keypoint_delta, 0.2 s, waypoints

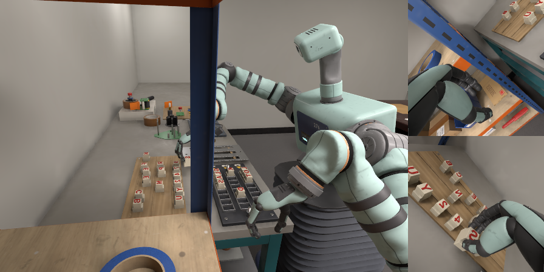R -53 386 746, -1 100 1, -98 -1 -19, 18, tips 12 24 104, 18 54 105, 3 55 105. L 136 349 364, 0 100 0, 99 0 15, 34, tips 13 -16 104, 18 -63 106, 4 -63 105. Base. Camera 470, 1 37 93, 100 -2 0

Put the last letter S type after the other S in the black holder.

R587502423486499497517500501t501507498i499493498m500497499 L500500500495500500504500501t500500500i500500500m500500500 B501499500
